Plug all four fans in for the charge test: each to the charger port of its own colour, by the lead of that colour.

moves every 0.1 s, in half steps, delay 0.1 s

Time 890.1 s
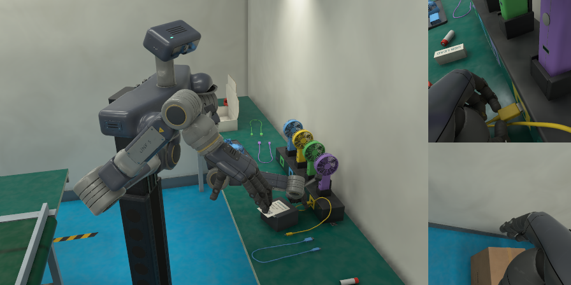C526 R509626438500600500596500474096t515488623i521606624m504606625r487607622l472604602e428627453 L588758622540591508519500402005t516467607i518440608m506455562r490458556l478458551e496708603

hold
hold
hold
L507498504
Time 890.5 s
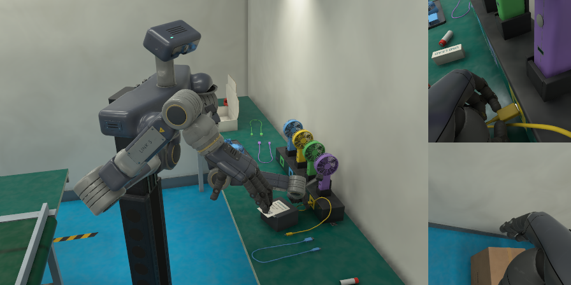C526 R509626438500600500596500474096t515488623i521606624m504606625r487607622l472604602e428627453 L589758622540591508519500402005t515467607i518440608m506455562r490458556l478458551e497708603

L511496503t505480488i504520487m500500501r499499500l500500501
L514494504t506477485i505523484
L516494504t507475484i506524483
Ll501500500
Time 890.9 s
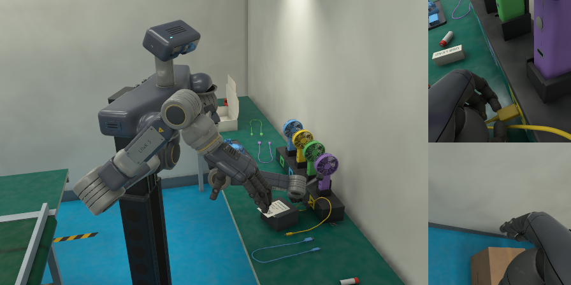C526 R509626438500600500596500474096t515488623i521606624m504606625r487607622l472604602e428627453 L589758623539592508519500402005t515467607i518440609m506455563r490457556l478458551e497708603

Lt506476484i506525482m500500499
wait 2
L507496502t504487493i503514492
L499498502t501500500i500501500m500500501
L497500503498500501500t500502500i499499500
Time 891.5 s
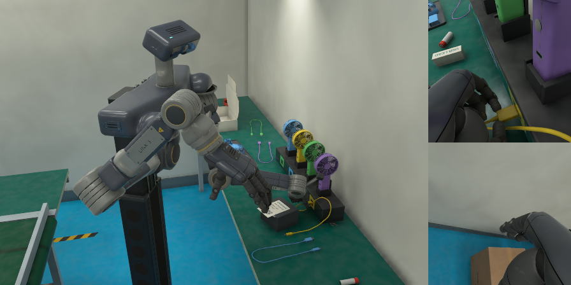C526 R509626438500600500596500474096t515488623i521606624m504606625r487607622l472604602e428627453 L590758623540591508519500402004t514467607i518440609m506455562r489457556l478458551e497708603

L497498503t500503500i499497500
L494490502t500505500i499496499
L492478500t501508501i499491499m500501503r500501502l500501501
L489464499t502506500i499493499m500501506r500502504l501502505
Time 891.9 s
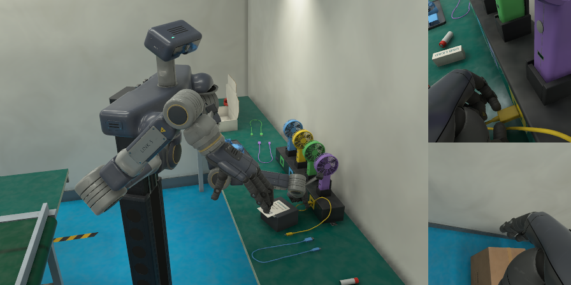C526 R509626438500600500596500473096t515488623i521606624m504606625r487607622l472604602e428627453 L589756623540591507519499402011t514471607i518437609m506455563r489457556l478458551e496708603

L485454500m500502507r500501503l500501503
L481450499t502500499m500501507r500501506l501502505
L479452498m500500505l500501504
L484470501r500501505
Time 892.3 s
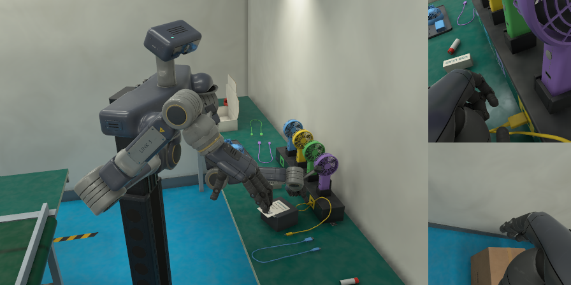C526 R509626438500600500596500473096t515488623i521606624m504606625r487607622l472604602e428627453 L586748622540591507519499402017t516476607i517430608m506457571r490459561l478460555e494709604

Lr500500502l500500502
Lm500500501r500500502
hold
L499496502
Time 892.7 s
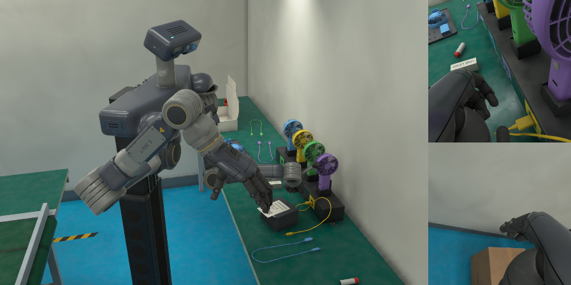C526 R509626438500600500596500474096t515488623i521606624m504606625r487607622l472604602e428627453 L584744622540592507519499402017t517475606i517430608m506456574r490460566l478461559e493709605

L495476504502506501500
L490454507504516501500
L481436514507528502500
L474428520509538502500
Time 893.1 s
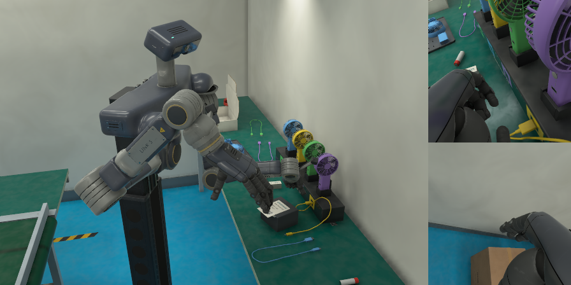C526 R509626438500600500596500474096t515488623i521606624m504606625r487607622l472604602e428627453 L582735623539592505508503400017t517475606i517430608m506456574r490460566l478461559e490710608

L471428521509544502500
L471434521511546501500
L473438520511546501500
L473440520511544501500
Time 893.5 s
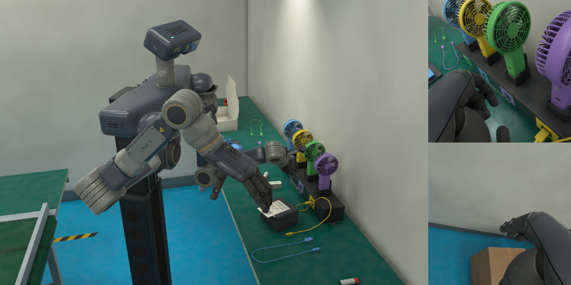C526 R509626438500600500596500474096t515488623i521606624m504606625r487607622l472604602e428627453 L577722626539592500478509403017t517475606i517430608m506456574r490460566l478461559e483712617

L471444523510544499500
L471446523510546497500
L471446523511546495500
L471446521511546495500
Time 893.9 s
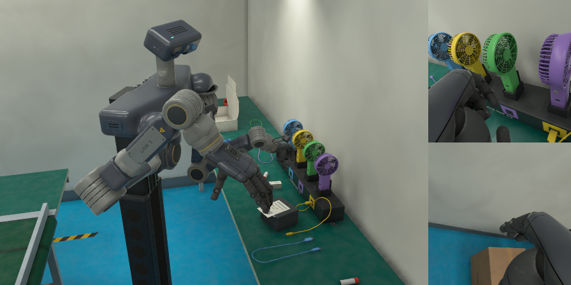C526 R509626438500600500596500474096t515488623i521606624m504606625r487607622l472604602e428627453 L570708631539592493443518420017t517475606i517430608m506456574r490460566l478461559e473712630

L469450523509546495500e462490542
L471452521509546495500e461488538
L471454521509546493500e462488526
L471456521508546491500e466490514
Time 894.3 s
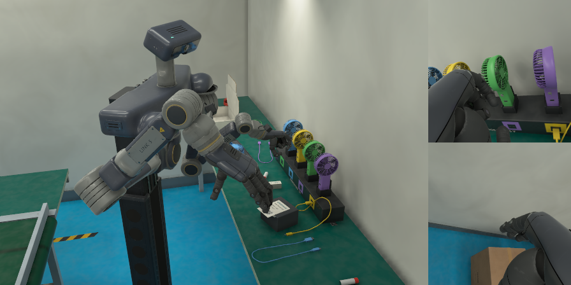C526 R509626438500600500596500474096t515488623i521606624m504606625r487607622l472604602e428627453 L565698634539591487422525442017t517475606i517430608m506456574r490460566l478461559e466710637

L471460521506548492500e476494505
L471462521506546492500e491498498
L474472518504542491500e496498501
L479484514504536491500e494498508
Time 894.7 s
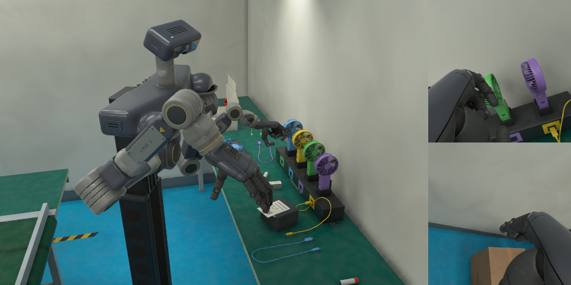C526 R509626438500600500596500474096t515488623i521606624m504606625r487607622l472604602e428627453 L558690639539590479410533473017t517475606i517430608m506456574r490460566l478461559e461709638

L484498511502526493500e484494509
L488508508501518496500e478492502
L493508504e483494499
L497504503e494496500
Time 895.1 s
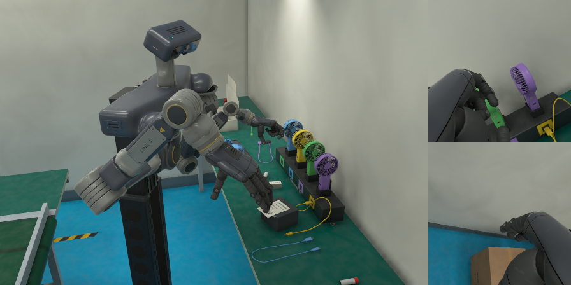C526 R509626439500600500596500474096t515488623i521606624m504606625r487607622l472604602e428627453 L556689640539588473408537490017t517475606i517430608m506456574r490460566l478461559e458708639

hold
hold
hold
B499503501
B498510504
